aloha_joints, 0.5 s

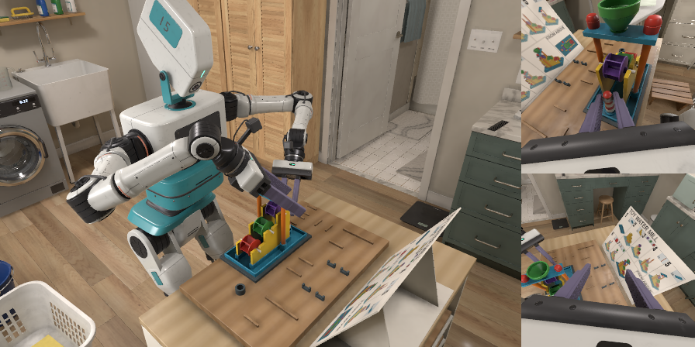R joints 101 47 -71 82 -74 74 -14, 601 -168 329, 43 56 -70, 80 -60 0, 80. L joints 82 56 -89 122 -95 38 -2, 456 40 110, 30 -70 -64, -92 -39 0, 25. Torso joints 323. Camera 987 -792 832, -52 69 -51, 81 59 -3
[1.430, 0.978, -1.550, 2.124, -1.662, 0.659, -0.028, 0.19, 1.770, 0.829, -1.240, 1.435, -1.294, 1.295, -0.252, 0.62, 0.323]

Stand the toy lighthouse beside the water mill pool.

[1.398, 0.981, -1.561, 2.117, -1.684, 0.627, -0.042, 0.12, 1.770, 0.829, -1.240, 1.435, -1.294, 1.295, -0.252, 0.62, 0.323]
